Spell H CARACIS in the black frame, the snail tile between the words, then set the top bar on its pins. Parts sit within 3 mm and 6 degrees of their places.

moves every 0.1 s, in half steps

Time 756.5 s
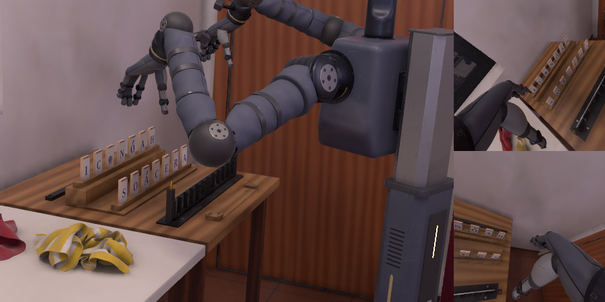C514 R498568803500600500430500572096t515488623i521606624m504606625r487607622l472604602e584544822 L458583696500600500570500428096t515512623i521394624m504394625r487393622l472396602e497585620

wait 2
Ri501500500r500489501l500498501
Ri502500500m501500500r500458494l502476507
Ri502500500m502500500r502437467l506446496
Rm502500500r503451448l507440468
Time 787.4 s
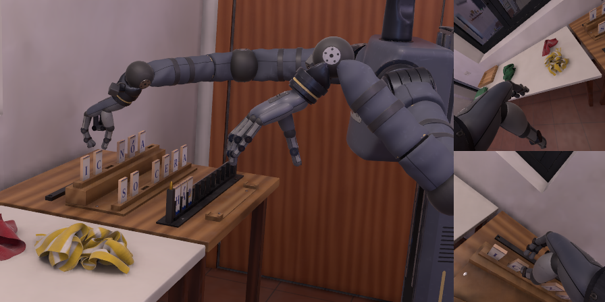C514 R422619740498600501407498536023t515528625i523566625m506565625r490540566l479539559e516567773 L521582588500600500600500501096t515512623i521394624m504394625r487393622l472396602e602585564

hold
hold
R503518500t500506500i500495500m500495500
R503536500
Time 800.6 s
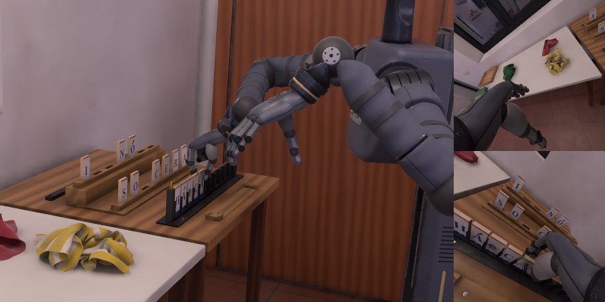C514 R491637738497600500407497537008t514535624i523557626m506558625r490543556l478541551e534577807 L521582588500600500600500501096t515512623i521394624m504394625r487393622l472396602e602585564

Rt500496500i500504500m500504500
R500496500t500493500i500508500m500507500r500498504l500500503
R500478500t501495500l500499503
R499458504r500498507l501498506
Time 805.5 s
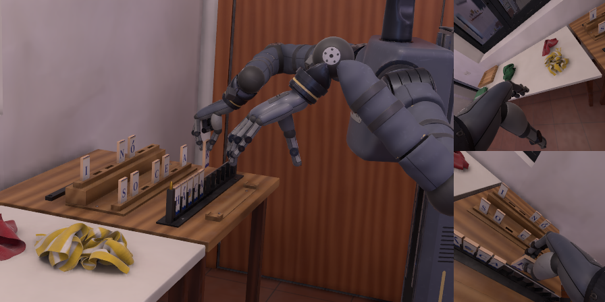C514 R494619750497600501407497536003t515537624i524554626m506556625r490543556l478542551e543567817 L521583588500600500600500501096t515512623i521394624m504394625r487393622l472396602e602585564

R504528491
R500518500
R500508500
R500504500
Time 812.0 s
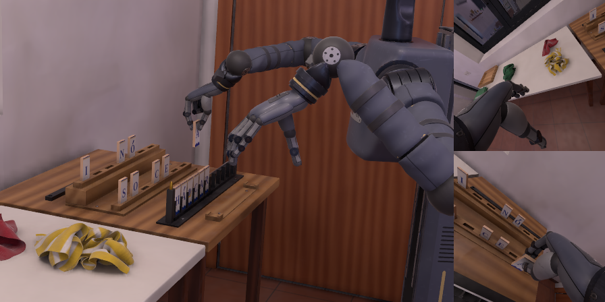C514 R488613784497600501407497536003t515538624i523555626m506556625r490541558l479541553e570562833 L521582588500600500600500501096t515512623i521394624m504394625r487393622l472396602e602585564

R542492402e449496478
R541504403r499501499l500501499
R539518406500500497500
R533536420
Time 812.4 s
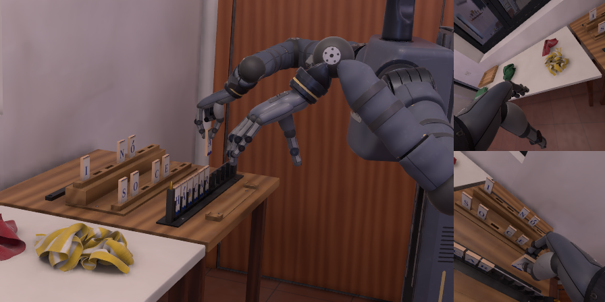C514 R496615763497600501407497536003t515538624i523555626m506556625r490542556l478542551e558562828 L521582588500600500600500501096t515512623i521394624m504394625r487393622l472396602e602585564

R526548439r500502499
R514544468
R506530489
R502518501
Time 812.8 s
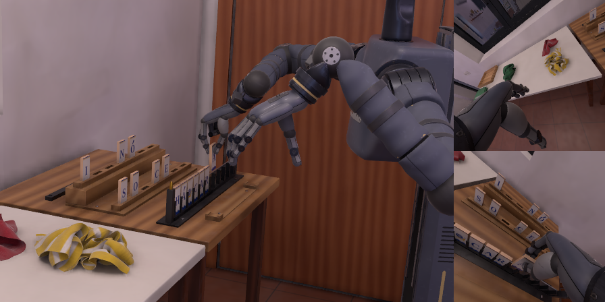C514 R499624757498600501407498536003t515538624i523555626m506556625r490543556l478542551e551567824 L521582588500600500600500501096t515512623i521394624m504394625r487393622l472396602e602585564

R500510503
R499504502
hold
hold
hold
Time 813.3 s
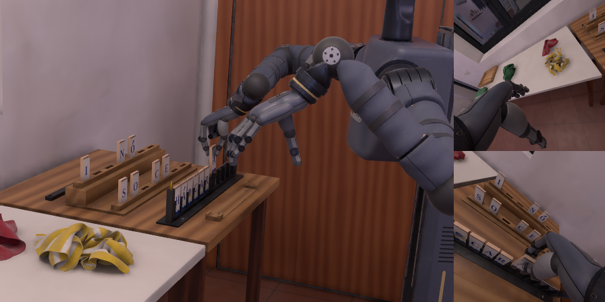C514 R499625757498600501407498536003t515538624i523555626m506556625r490543556l478542551e551568824 L521582588500600500600500501096t515512623i521394624m504394625r487393622l472396602e602585564

R500502497496500505500
R498504496492500507500
R500506497
R500508500498500503500
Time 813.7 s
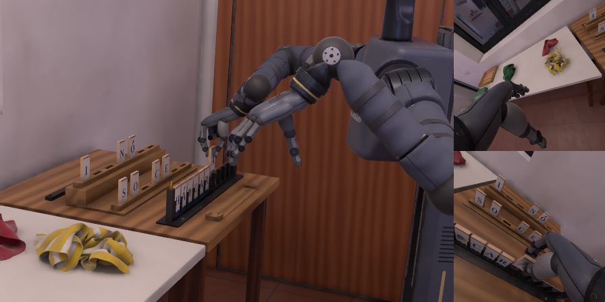C514 R498625757495600498407496536003t515538624i523555626m506556625r490543556l478542551e553568824 L521582588500600500600500501096t515512623i521394624m504394625r487393622l472396602e602585564

R500514500
R500516500
R500510500
hold
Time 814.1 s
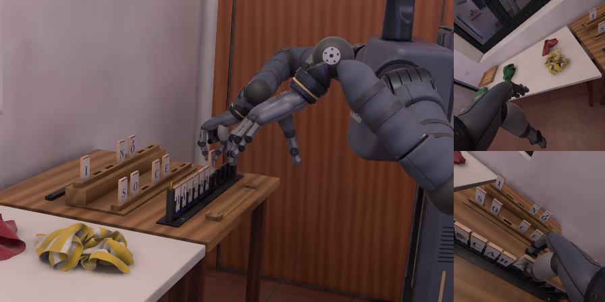C514 R498628757494600497407495536003t515538624i523555626m506556625r490543556l478542551e553569824 L521582588500600500600500501096t515512623i521394624m504394625r487393622l472396602e602585564

hold
hold
R500518500
R500536500t501512496i499493497m500495498
R500540500t500504499i500498499m500498499
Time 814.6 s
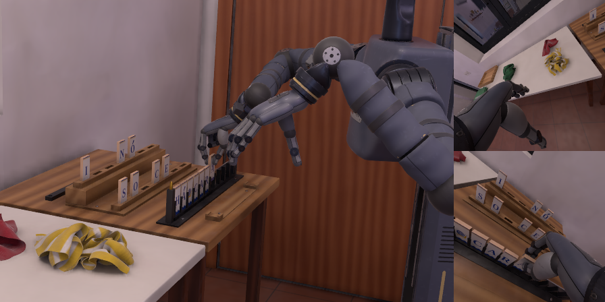C514 R498631757494600497407496536003t515538624i523555626m506556625r490543556l478542551e553571824 L521582588500600500600500501096t515512623i521394624m504394625r487393622l472396602e602585564

R500534500t500499500i500501500m500501500
R500522500t500498500i499502500m500502500
R502510501t500497500i500503500m500503500
Rt500496500i500504500m500504500
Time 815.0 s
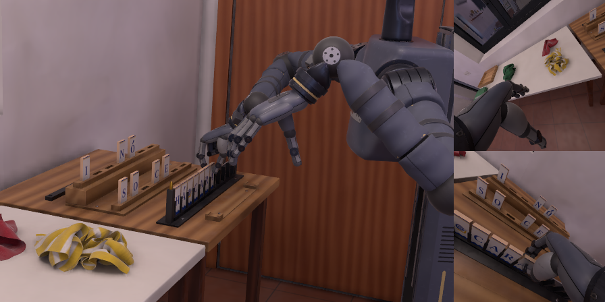C514 R498637757494600497407496536008t515535624i523558626m507558625r490543556l478542551e553573824 L521582588500600500600500501096t515512623i521394624m504394625r487393622l472396602e602585564

R500494500t500494500i500508500m500506500r500498504l501498503
R500474500m500505500r500499503l500499503
R494452501i500504500m500504500r500498506l500498505e496472502
R473432502501500498500r500500504l500499503e488464499
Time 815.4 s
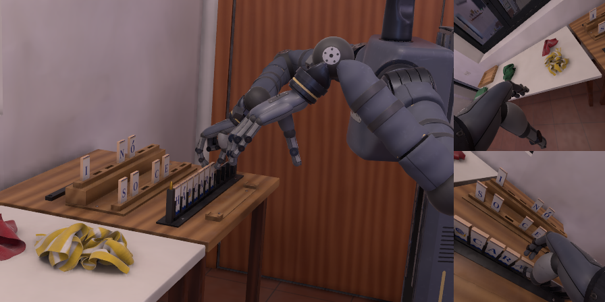C514 R498632757494600497407495536021t515529624i523565626m507564625r490541560l478540555e553571824 L521582588500600500600500501096t515512623i521394624m504394625r487393622l472396602e602585564

R446426504t500499500r500500504l500500503
R418442508501500498500r500500502l501500502
R397468512501500498500r500500502
R387492512502500497500r500500502l500500501
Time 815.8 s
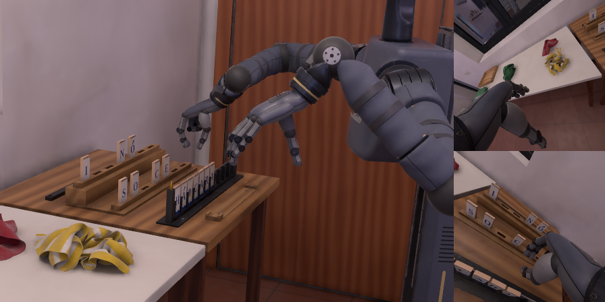C514 R482620759495600498407496536022t515529624i523565626m507565625r490541564l479540558e547565821 L521582588500600500600500501096t515512623i521394624m504394625r487393622l472396602e602585564

R389510511504500498500l500500501
R406528508504500498500r500499501
R427542507r500499501
R458542506l501499501
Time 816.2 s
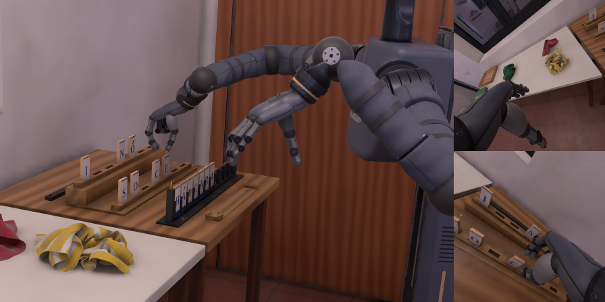C514 R462625761498600500407498536022t515529624i523565626m507565625r490540566l478540559e538567813 L521583588500600500600500501096t515512623i521394624m504394625r487393622l472396602e602585564

R488532503
R502520501
R503512500
R500506500
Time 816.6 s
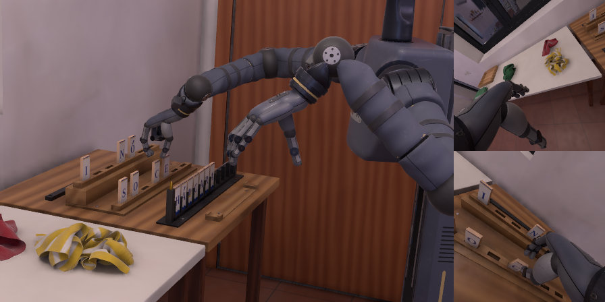C514 R460629761497600501407497536022t515528624i523565626m507565625r490540566l479539560e538569812 L521582588500600500600500501096t515512623i521394624m504394625r487393622l472396602e602585564

hold
hold
hold
R501518498t500504500i500495500m500496500
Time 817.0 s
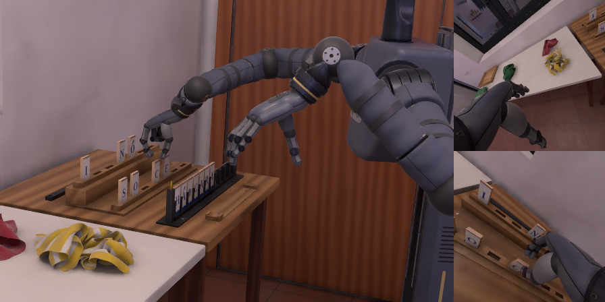C514 R460630761497600501407497536022t515529624i523565626m507565625r490540566l479539560e538569812 L521582588500600500600500501096t515512623i521394624m504394625r487393622l472396602e602585564

R501536498501498498500
R500542500t500504500i500494499m500496500
R499534502502500501500t500504500i500494499m500496500
R500522500t500504500i500495500m500496500
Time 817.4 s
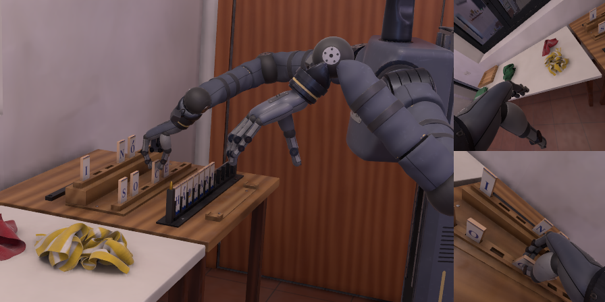C514 R460638761498600502406497535010t515534624i524557625m507560625r490540566l479539560e537573811 L521582588500600500600500501096t515512623i521394624m504394625r487393622l472396602e602585564

R500508500t500504500m500496500
Rt500504500i500496500m500496500
Rt500499500i500500499m500496500
Rt500501500i500499500m499500500
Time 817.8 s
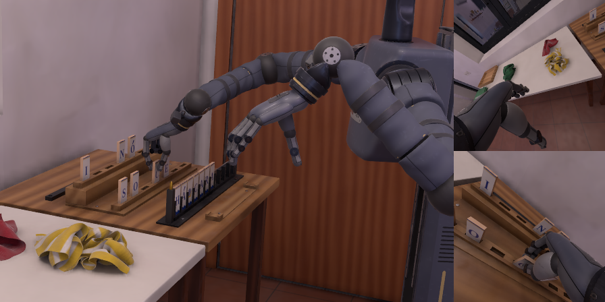C514 R460638761497600502407497535006t515534625i524556625m507556625r490540566l479539560e537573811 L521582588500600500600500501096t515512623i521394624m504394625r487393622l472396602e602585564

R500498500t501508498i499497499m499498499r500500499l500500499
R500482500t502516495i499493498m499496498r500500497l500500497
R503458500t502518493i498491496m500493496l501500497
R512430501m500492496r500500497
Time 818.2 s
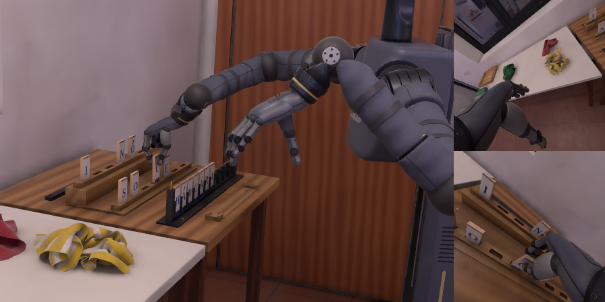C514 R460633761497600501407497535003t515538624i524555625m506556625r490540563l479539557e537571811 L521583588500600500600500501096t515512623i521394624m504394625r487393622l472396602e602585564

R523412503t502516494i498490496r500500497l501501497
R541410506e522458527
R558418509r500500497l500500498e533458535
R574432511r500500497l500500498
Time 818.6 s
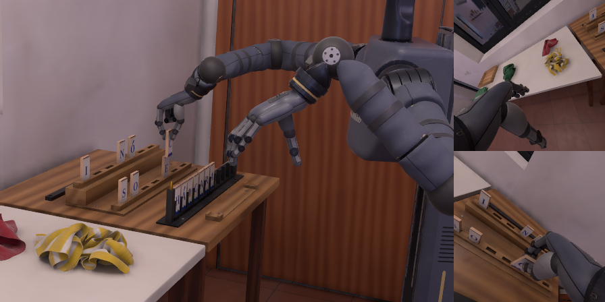C514 R468616762497600502407497535003t515537624i524555625m506556625r490540561l479540554e542563817 L521583588500600500600500501096t515512623i521394624m504394625r487393622l472396602e602585564

R586448513
R595464514
R599482515r500501498l500501499
R596508513
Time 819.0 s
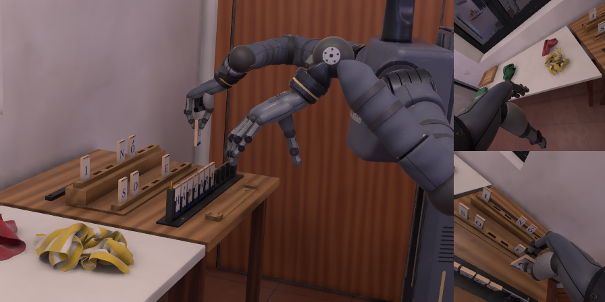C514 R488608765497600502407496535003t515537624i524555625m506556625r490540558l479540553e554560826 L521582588500600500600500501096t515512623i521394624m504394625r487393622l472396602e602585564

R589536512
R564562509r499501499l500501499
R536572505
R516560502500500497500
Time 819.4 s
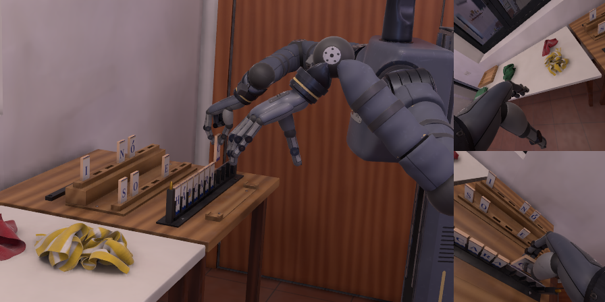C514 R502621767497600502407497535003t515537624i524555625m506556625r490541557l478541551e562564830 L521582588500600500600500501096t515512623i521394624m504394625r487393622l472396602e602585564

R504538501r500502499
R500518500
R500508500
R500504500
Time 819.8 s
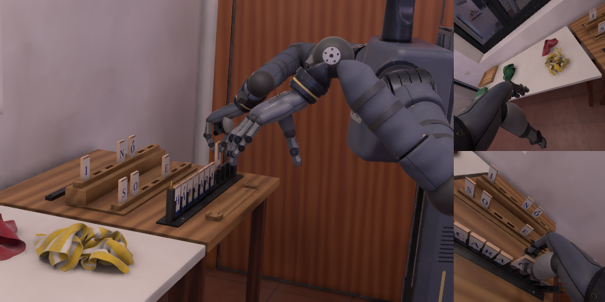C514 R502624767498600501407498536003t515537624i524555625m506556625r490543556l478541551e562566830 L521582588500600500600500501096t515512623i521394624m504394625r487393622l472396602e602585564

hold
hold
hold
R500502497500506503500
R499504494501510506500
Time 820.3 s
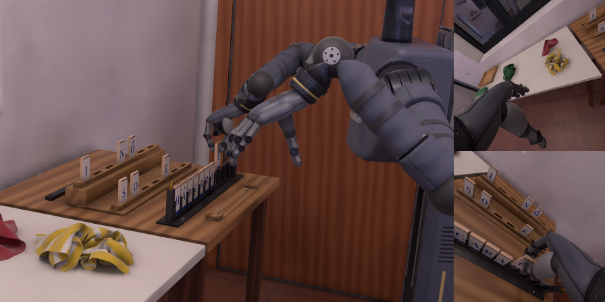C514 R502625767498600501407497536003t515537624i524555625m506556625r490543556l478541551e561566829 L521582588500600500600500501096t515512623i521394624m504394625r487393622l472396602e602585564

R498508496500508503500
R498510499
R500514500
R502514501
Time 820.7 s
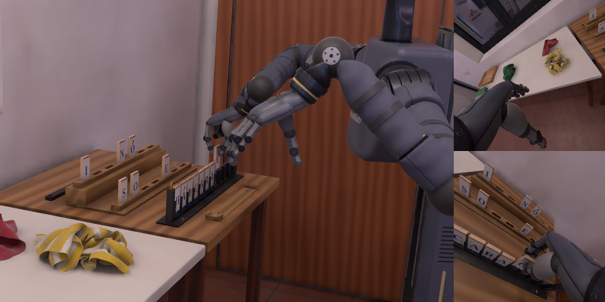C514 R502627766496600502409496540003t515537624i524555625m506556625r490543556l478541551e560567828 L521582588500600500600500501096t515512623i521394624m504394625r487393622l472396602e602585564

R500510500
hold
hold
hold
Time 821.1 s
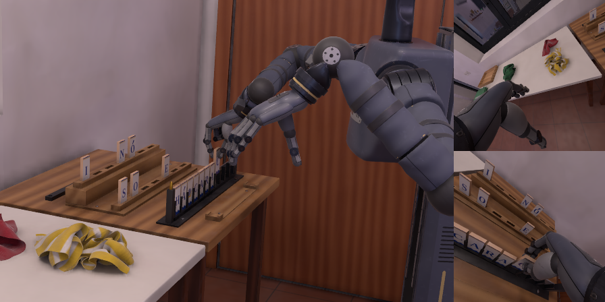C514 R502628766496600502409496540003t515537624i524555625m506556625r490543556l478541551e559568828 L521582588500600500600500501096t515512623i521394624m504394625r487393622l472396602e602585564

R500516500
R500532500t501512496i498493497m499494497e494504495
R500540500t500504499i499498499m500498499
R500534500t500499500i500501500m500501500
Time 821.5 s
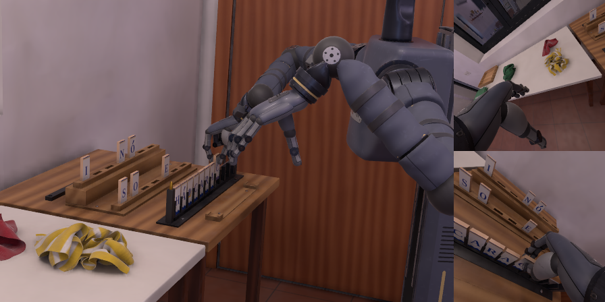C514 R502634766496600502409496540004t515537624i524555625m506556625r490543556l478541551e558569828 L521582588500600500600500501096t515512623i521394624m504394625r487393622l472396602e602585564

R503522500t500498500i500502500m500502500
R500508500t500497500i500503500m500503500
Rt500496500i500504500m500504500
R500498500t500494500i500508500m500507500r500498504l500499502
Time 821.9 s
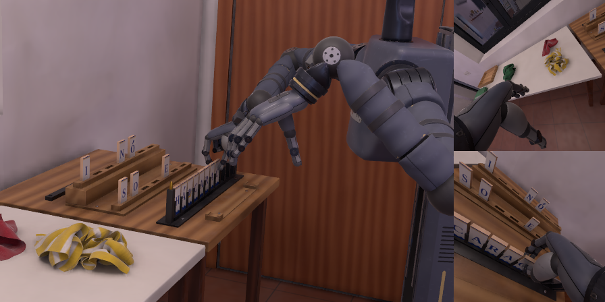C514 R502637766496600502409496540011t514533624i524558625m506560625r490543556l478541551e558570827 L521582588500600500600500501096t515512623i521394624m504394625r487393622l472396602e602585564

R502480501l500498505
R499456502r500498507l500499504
R485432506
R467418510t501499500r500500504l501500502
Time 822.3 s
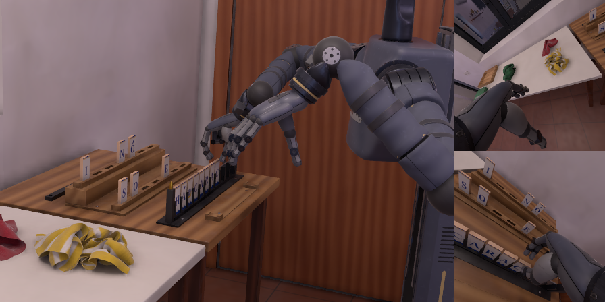C514 R501628767496600502409496540021t514529624i524565625m506565625r490540563l478540556e559567828 L521582588500600500600500501096t515512623i521394624m504394625r487393622l472396602e602585564

R444424518r500500502
R423438525500498500500r500500502l500500502
R410454529l500500502
R404466530498498499500r500500501
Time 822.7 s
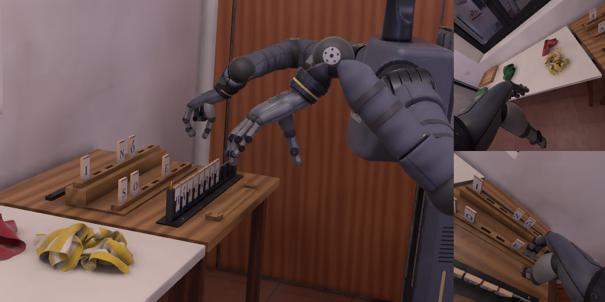C514 R486615771496600502408496540022t515528624i524565625m506565625r490540565l478540558e557562828 L521582588500600500600500501096t515512623i521394624m504394625r487393622l472396602e602585564

R403478532500496500500
R400484532500496500500l501500501
R400492532e459492474
R400496532
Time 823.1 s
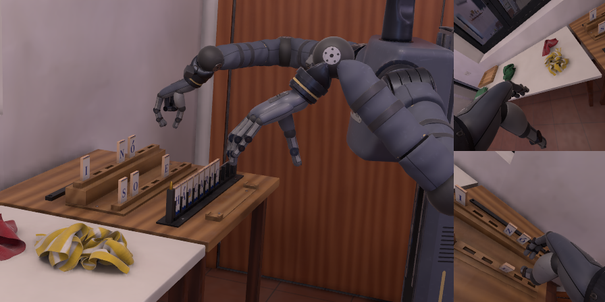C514 R464611778498600501407498538022t515528624i524565625m506565625r490540566l479540559e549561823 L521582588500600500600500501096t515512623i521394624m504394625r487393622l472396602e602585564

R402504533502498501500
R403512532
R418522528500498500500
R439530521499498502500l500499500
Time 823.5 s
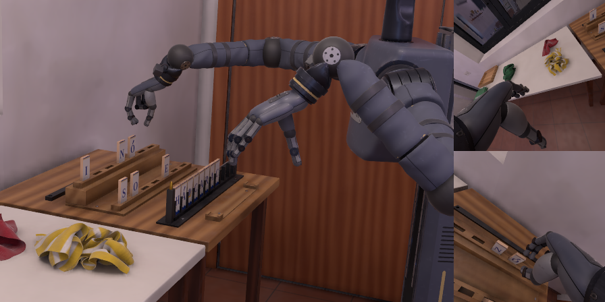C514 R444613785498600501407498536022t515528624i524565625m506565625r490540566l479540559e539562815 L521582588500600500600500501096t515512623i521394624m504394625r487393622l472396602e602585564

R466532512
R490530503
R500520500
R503512500
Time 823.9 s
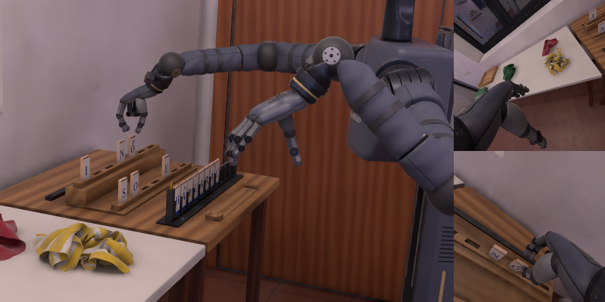C514 R440619786498600501407498536022t515528624i524565625m506565625r490540566l479539559e537564812 L521582588500600500600500501096t515512623i521394624m504394625r487393622l472396602e602585564

hold
hold
hold
R500518500t500505500i500496500m500496500
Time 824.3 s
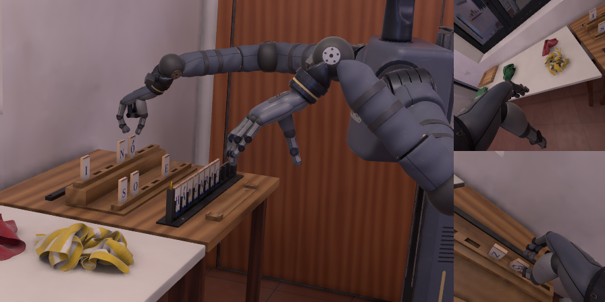C514 R440619786497600501407497536022t515528624i524565625m506565625r490540566l479539559e537565813 L521582588500600500600500501096t515512623i521394624m504394625r487393622l472396602e602585564

R500536500
R501542498501500498500i500496500m500496500
R500536500t500504500i500495500m500496500
R500522500t500504500m500496500
